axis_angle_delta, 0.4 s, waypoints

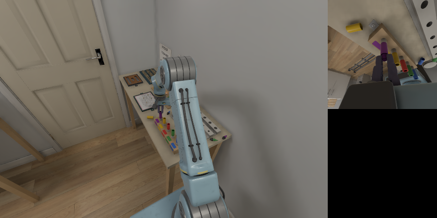R 588 -113 90, -13 9 -99, -50 -87 -1, 10. Camera 15 147 664, 67 -34 -66, -45 -89 0

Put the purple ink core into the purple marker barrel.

position: 0.0 0.0 0.0; rotation: -0.60 -0.80 -0.05 0.1; gripper: 2.5
